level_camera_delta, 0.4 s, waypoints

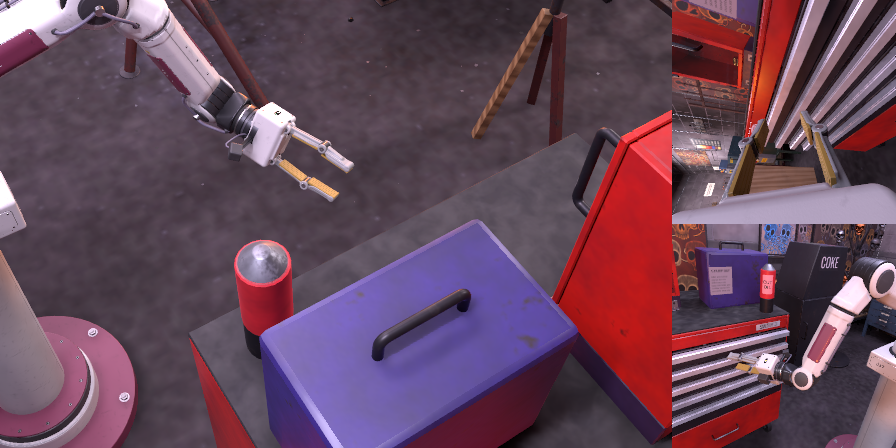R 19 1206 980, 83 20 -52, -39 88 -29, 56. Camera 2061, 1 81 59, 100 -2 0

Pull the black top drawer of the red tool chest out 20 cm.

R533521459515542460500
